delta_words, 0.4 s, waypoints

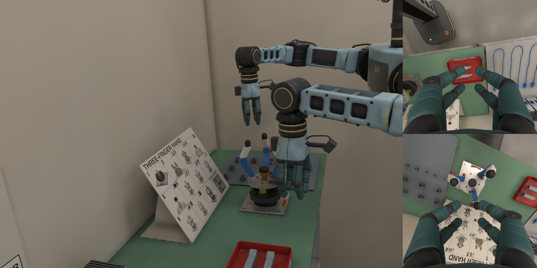R 145 343 1236, 0 100 0, 0 0 -100, 29, tips 19 -23 131, 19 22 131, -19 23 131, -19 -23 131. L 176 384 754, 0 100 0, -50 0 -87, 16, tips 19 16 131, 19 -16 131, -19 -17 131, -19 17 131. Base. Camera 674, -3 29 96, 100 10 0

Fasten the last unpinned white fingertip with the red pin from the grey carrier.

R right 1 away 2 open 1t500500500i500501500m500500500r500500500 L right 1 up 1 away 2 tipaway 0t500500500i500500500m500501500r500501500 B505528485
